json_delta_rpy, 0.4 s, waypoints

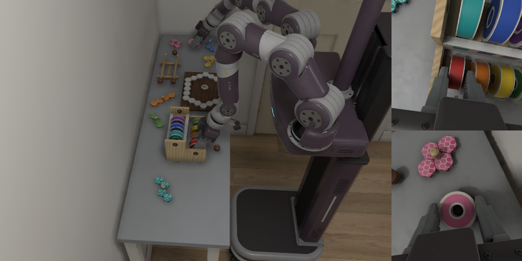R 448 -672 22, 54 -12 -83, -23 -97 -1, 55. L 390 38 74, 43 1 -90, 0 -100 -1, 27. Base. Camera 351 891 1106, 4 -66 -75, -100 -6 0

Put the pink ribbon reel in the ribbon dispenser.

{"right": {"position": {"x": -1.6, "y": 30.8, "z": 42.8}, "rotation": {"roll": 0.5, "pitch": -2.0, "yaw": 4.2}, "grip": 0.48}, "left": {"position": {"x": -2.8, "y": 0.1, "z": 19.2}, "rotation": {"roll": -0.1, "pitch": -0.1, "yaw": 0.0}}, "base": {"forward": 0.0, "left": -0.1, "turn_left": 0.0}}
